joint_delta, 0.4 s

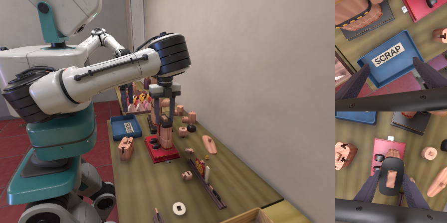R joints 108 13 -105 94 -73 78 -15, 428 -8 157, 0 0 -100, 100 3 0, 55. L joints 130 57 -125 139 -76 75 51, 297 218 157, 0 0 -100, -39 -92 0, 110. Torso joints 338. Base. Camera 199 -684 518, 31 86 -41, 94 -33 1

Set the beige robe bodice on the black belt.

R503501503500503504499515 L496492502500499495507500 B500500500
